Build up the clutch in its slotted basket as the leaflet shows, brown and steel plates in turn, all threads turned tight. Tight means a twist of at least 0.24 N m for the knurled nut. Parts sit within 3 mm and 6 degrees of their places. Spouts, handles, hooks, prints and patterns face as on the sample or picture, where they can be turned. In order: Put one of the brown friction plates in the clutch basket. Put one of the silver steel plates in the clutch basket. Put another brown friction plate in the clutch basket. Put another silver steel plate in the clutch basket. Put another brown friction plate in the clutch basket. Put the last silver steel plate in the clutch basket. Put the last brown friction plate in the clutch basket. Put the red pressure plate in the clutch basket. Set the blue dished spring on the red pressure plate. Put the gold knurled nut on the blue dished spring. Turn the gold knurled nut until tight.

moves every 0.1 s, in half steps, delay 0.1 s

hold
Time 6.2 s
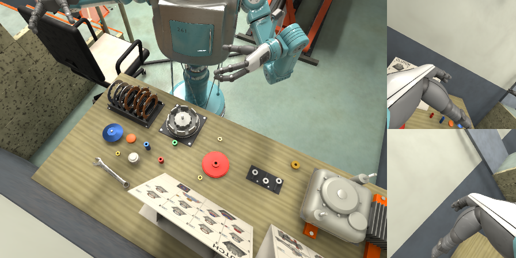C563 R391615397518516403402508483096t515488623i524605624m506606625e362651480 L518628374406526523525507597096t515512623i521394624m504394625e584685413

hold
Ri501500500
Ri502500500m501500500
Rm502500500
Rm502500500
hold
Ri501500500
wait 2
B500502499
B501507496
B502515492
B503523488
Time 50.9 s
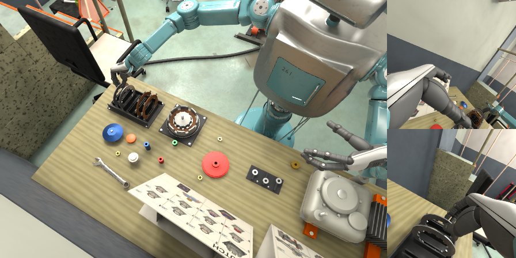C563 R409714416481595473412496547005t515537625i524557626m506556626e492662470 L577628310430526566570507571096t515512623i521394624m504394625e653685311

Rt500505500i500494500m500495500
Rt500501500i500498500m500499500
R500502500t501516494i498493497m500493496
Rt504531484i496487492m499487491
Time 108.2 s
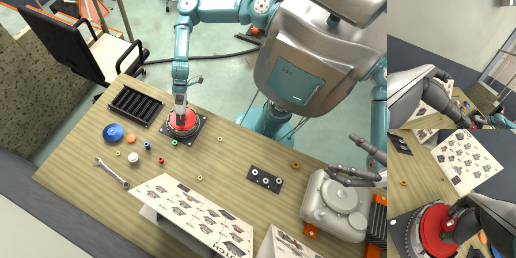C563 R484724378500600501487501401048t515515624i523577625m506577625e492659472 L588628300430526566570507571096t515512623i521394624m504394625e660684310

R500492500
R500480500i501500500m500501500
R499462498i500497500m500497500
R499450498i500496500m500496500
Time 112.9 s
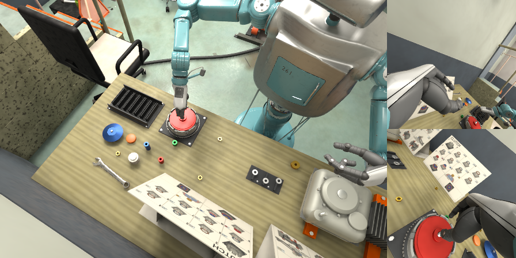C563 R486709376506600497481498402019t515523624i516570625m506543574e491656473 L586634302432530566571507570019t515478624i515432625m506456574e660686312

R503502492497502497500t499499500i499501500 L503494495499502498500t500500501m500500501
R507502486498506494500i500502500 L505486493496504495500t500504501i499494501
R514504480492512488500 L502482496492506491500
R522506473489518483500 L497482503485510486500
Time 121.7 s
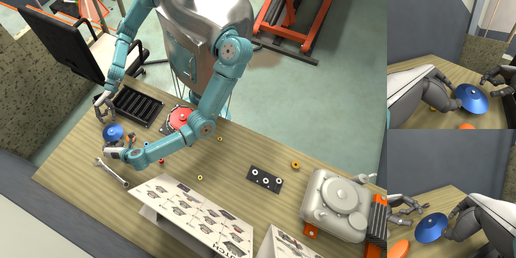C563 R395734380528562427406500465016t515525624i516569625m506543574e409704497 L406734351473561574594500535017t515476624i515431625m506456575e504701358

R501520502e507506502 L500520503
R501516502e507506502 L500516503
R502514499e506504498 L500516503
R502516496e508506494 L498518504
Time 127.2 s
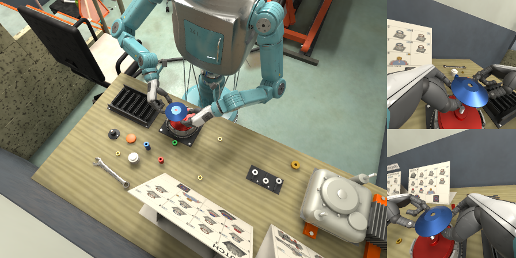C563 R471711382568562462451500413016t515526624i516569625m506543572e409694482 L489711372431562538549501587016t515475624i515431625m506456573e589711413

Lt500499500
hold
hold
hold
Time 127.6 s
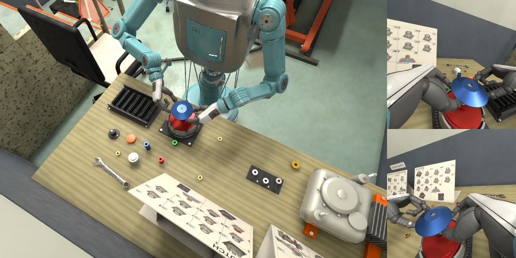C563 R474711383569562464454500411016t515526624i516569625m506543572e410694481 L493711373430562536546500589016t515475624i515431625m506456573e592711418

hold
hold
R500506500 L500508500
R500514503499500498500 L501516502501500502500
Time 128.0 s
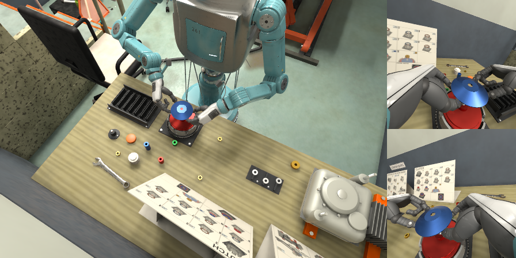C563 R474711383569562464454500411016t515526624i516569625m506543572e410694481 L493711373430562536546500589016t515474624i515431625m506456573e592711418

R500526503 L500526503
R500534503 L500532503
R501534502 L500534503
R501530502 L501530502
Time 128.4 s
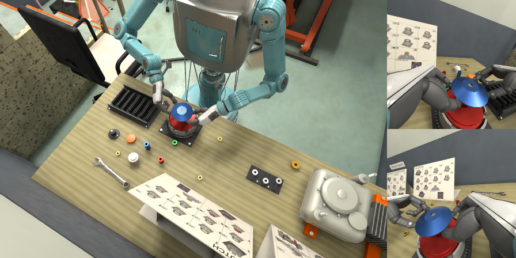C563 R474716384570562464454500411016t515526624i516569625m506543572e411696483 L493716374430562537546500589016t515474624i515431625m506456573e592712420

R500526500 L500526500
R500522500 L500520500
R500514500 L500514500
R500510500 L500510500
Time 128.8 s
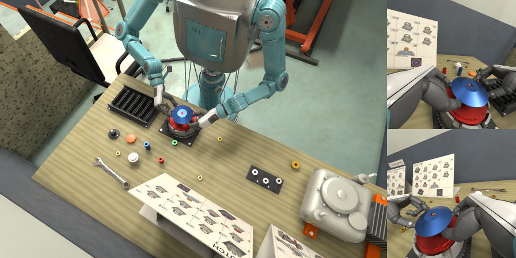C563 R474722384570562464454500411016t515526624i516569625m506543572e412698484 L493721374430561537546500589016t515474624i515431625m506456573e593713422

R498506501 L502508499
R497506503 L503506497
R494504502 L504504499
L504502499
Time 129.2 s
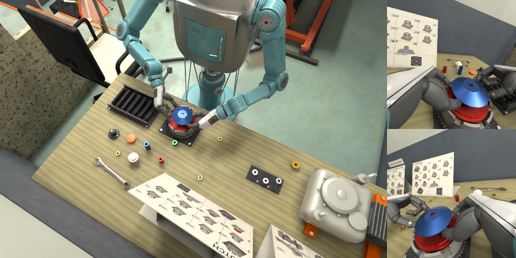C563 R474723384570562464454500411016t515526624i516569625m506543572e413699485 L494723374430561537546500589016t515474624i515431625m506456573e593713423

R496500501 L504500499
R496500501 L503500497
L503500497
L502500499
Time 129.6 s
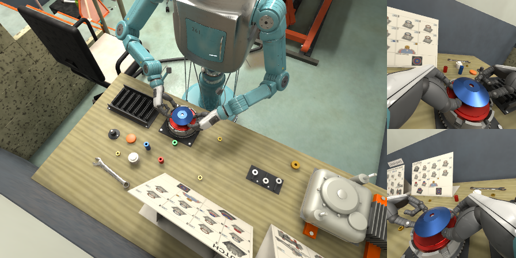C563 R473724384570562464454500411016t515526624i516569625m506543572e412698486 L494724373430561536546500589015t515474624i515432625m506456573e594712423

hold
hold
R500502500 L500502500
R500504500 L500504500
R500504500 L500504500
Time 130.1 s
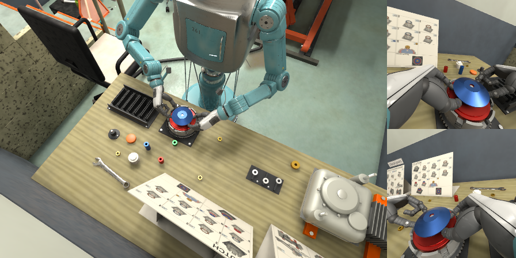C563 R473724384570562464454500411016t515526624i516569625m506543572e412698486 L495724373430561536546500589015t515474624i515432625m506456573e594712423

R500504500 L500504500
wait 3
R498502501
L502502499
R497502503
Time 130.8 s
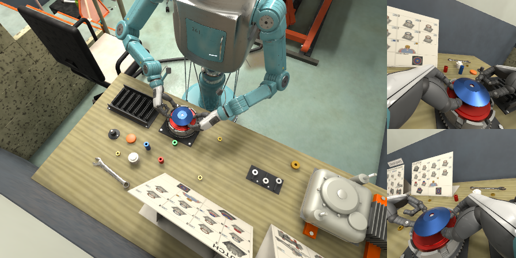C563 R473724384570562464454500411016t516526624i516569625m506543572e412698486 L495724373430561537546500589015t516474624i515432625m506456573e594712423

L503502497t499500500
R496500501t499498500i499501500m500500501 L506502498t499502500i500498500m500500501
R494500502t499494500i499504500 L506502498t499506500i500495500
R494500502t499492500i499506500m500500502 L506500498t499508500i500493500
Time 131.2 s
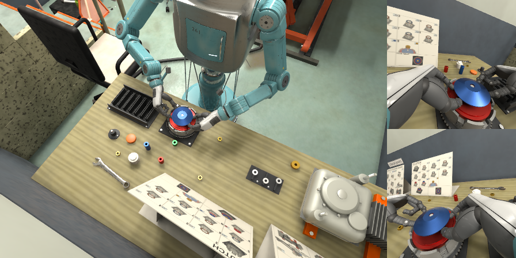C563 R472724385570562464454500411016t516526624i516569625m506543572e412698486 L495724373430561536546500589015t516474624i516432625m506456573e595712423

R494500502t499493500i500506500 L505500496t498507500i499493500m500500501
R493496504t500495500i500505500 L507494496t498505500i499495500
R490486506t500498500i500502500 L510486494t499502500
R487474506 L513474494i500500501
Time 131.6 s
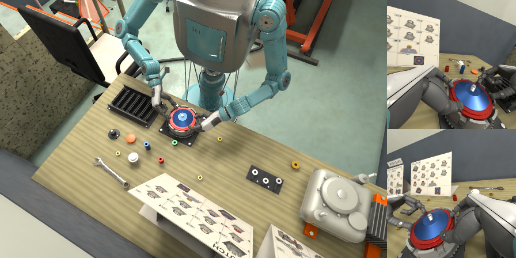C563 R471724386570562464454500411027t515518624i515576625m506543574e411698487 L497724372430562536546500589027t515482624i515424625m506456574e596712423

R488464505 L512464492i500501500
R491460505e478474495 L509460495
R493460504e479476494 L507460496
R497470503 L503470497
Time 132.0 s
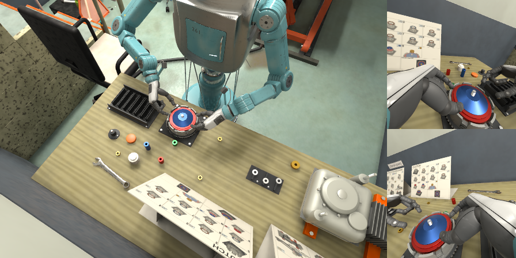C563 R468717387570562464454500411028t515517624i515577625m506543574e407694488 L499717371430562536546500589028t515483624i515424625m506456574e597710420

R498484501 L500484500
R500494500 L500494500
hold
hold
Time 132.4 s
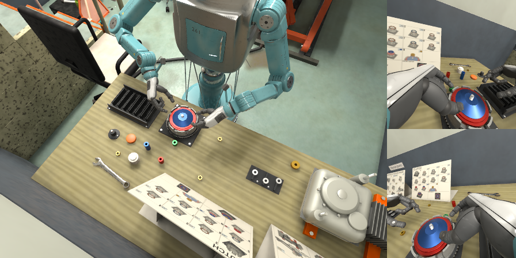C563 R468713387570562464454500411028t515517624i515576625m506543574e405692487 L500713371430562536546500589028t515483624i515424625m506456574e598709418

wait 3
Lt500503501i501495501m500500504
Lt500512502i503486502m499495523
Lt500521501i506477501m498472544
Lt501524498i506478498m497449543
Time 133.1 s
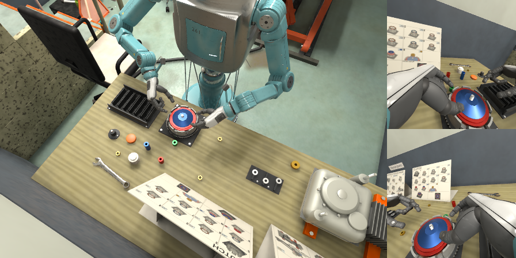C563 R468713387570562464454500411028t515517624i515576625m506543574e405692487 L500713371430561536546500589035t515487626i516418626m507456582e598709418

Lt501517497i506485497m500449526
Lm503464507
Lm503482500
hold
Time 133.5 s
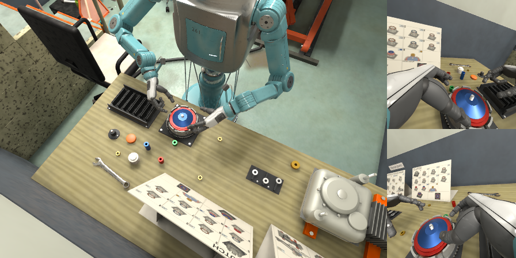C563 R468713387570562464454500411028t515517624i515576625m506543574e405692487 L500713371430561536546500589096t515511624i523396625m505402626e598709418

Lt500498501i500503501m501503500
R493498504 L509500498499500498500t500492501i500509501m500511500
R484494509 L520498493496500495500t500489501i500511501m500512500
R467488517 L542498485494500492500t500487501i500511500m500512500
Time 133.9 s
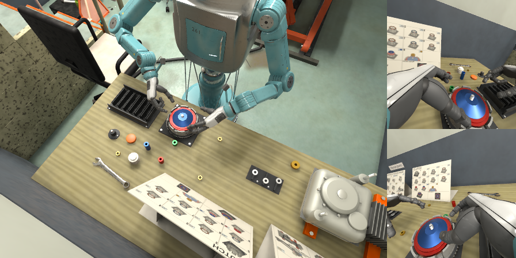C563 R467713387570562464454500411028t515517624i515576625m506543574e405691487 L500713370430562536546500589095t516510624i524399626m507400625e598709418

R451484526 L561498476491500489500i500510499m500512500
R436480533 L580498471488502486500i500511500m500511500
R427478538 L591498467487502482500t499497498i500505500m500505500
R423476539 L596498465486502480500t499493499i500505500m500503500e561458503
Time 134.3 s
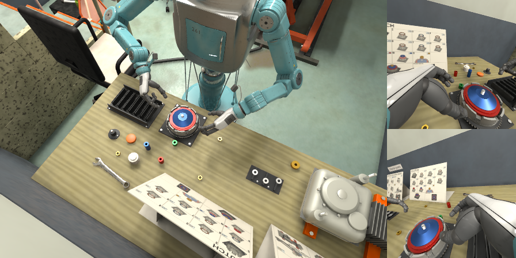C563 R458710392570562464454500411028t515517624i515576625m506543574e399685495 L513713366435569532547502588067t516496625i524413625m506415625e607704418

R423474539 L596500465484502482500t500502500i500501500
R423476539 L596504465484502482500t500502500i500503500m500502500
R426478540 L598506464484500482500t500496500i500501500m500501500
R432480534 L598508464486500480500t500497500
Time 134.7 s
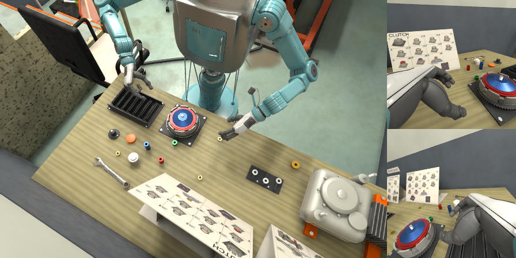C563 R442705400570562464454500411028t515517624i515576625m506543574e392671507 L534713359446580525548506587062t515495625i524417625m506418625e620695419

R442482528 L596512465487502482500t500496500
R460486521 L595514463486502483500t500500499i500501500
R475492514 L595514463484502482500
L595514466486502480500i501500500
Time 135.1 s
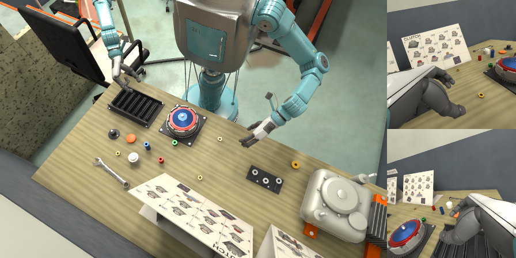C563 R429701407570562463454500411028t515517624i515576625m506543574e390660515 L555716351457589516550508586057t515491625i524418625m506418625e627688423

R496500501 L595514466486500480500t500497500i500499500
L596516465484500482500
L596520465484502482500
L595522466486502480500
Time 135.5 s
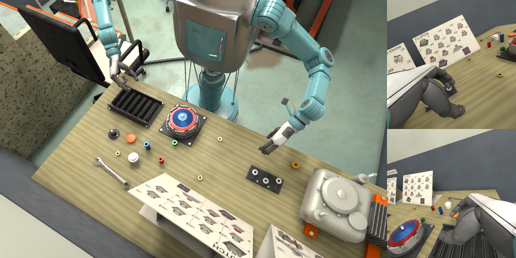C563 R428700407570562464454500411028t515517624i515576625m506543574e390659516 L576719343469595507552511585056t515489624i524418625m506418625e631684426

L592526466486500480500
L592526466486500483500
L591528467486502483500
L582524470489502483500
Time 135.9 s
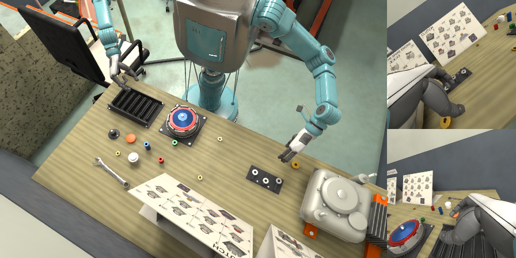C563 R428700407570562464454500411028t515517624i515576625m506543574e390659516 L596724336481598497554513583055t515488624i524418625m506418625e632684426

L569520476490500485500
L547514484491500489500
L526508491495500494500
L513504494
